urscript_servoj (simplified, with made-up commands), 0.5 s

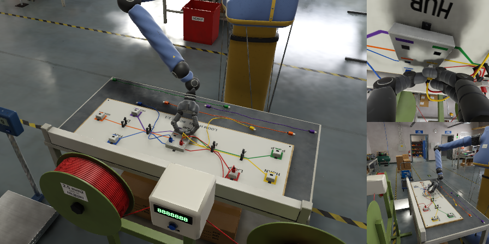R joints 74 55 -123 108 -4 -52 24, 765 -362 71, 70 -8 -71, 9 100 -3, 0, tips 0 -13 161, 15 -2 157, -15 16 164. Torso joints 923. Base. Camera 1975 -197 1184, -76 -10 -64, -13 99 0
servoj([1.2848, 0.9632, -2.1520, 1.8845, -0.0660, -0.9147, 0.4104])
rq_move(255)
set_thumb([0.000, -0.013, 0.161])
set_index([0.015, -0.002, 0.157])
set_middle([-0.015, 0.016, 0.164])
set_torso([0.923])
set_base([0.000, 0.000, 0.0000])

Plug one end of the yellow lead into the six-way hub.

servoj([1.2577, 0.9377, -2.1957, 1.8856, 0.1204, -1.0042, 0.2772])
set_thumb([0.000, 0.004, 0.150])
set_index([0.015, -0.009, 0.151])
set_middle([-0.015, -0.014, 0.140])
set_base([0.000, 0.000, -0.0001])
